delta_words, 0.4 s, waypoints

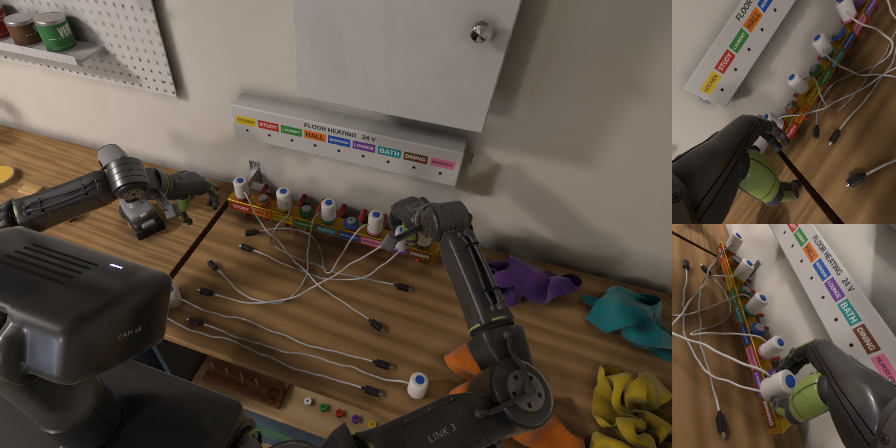R 160 721 666, 9 97 21, -40 -15 90, 28, tips 15 25 124, 24 68 125, 6 67 125, -10 43 56, -22 41 51. L -307 728 741, -3 98 17, -68 10 -72, 51, tips 15 -14 124, 24 -80 126, 6 -79 125, -10 -40 66, -22 -39 59. Base. Camera 875, 1 72 70, 100 -1 0

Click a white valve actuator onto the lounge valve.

R right 2 down 3 away 54 ccw 2 close 15t503530489i498484495m499485494r500499500l501500501 L left 21 down 20 near 49 tipaway 1 ccw 26 tipleft 1 close 1t500500500i500500500m500500500r500500500l500500500 B500500500
